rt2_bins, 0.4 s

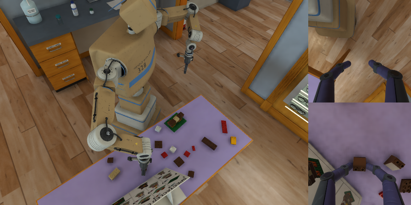R 292 -460 741, 0 0 -100, -31 95 0, 29, tips 0 -24 146, 0 22 147. L 279 343 807, 0 0 -100, -13 99 0, 43, tips 0 31 146, 0 -29 147. Base. Camera 464 -783 1861, -22 56 -80, 92 39 2

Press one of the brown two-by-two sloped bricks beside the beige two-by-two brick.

0 128 128 128 128 128 128 235 128 151 116 128 96 108 128 128 128 128 128 128 166 128 128 128 128 128 128 128 128 128
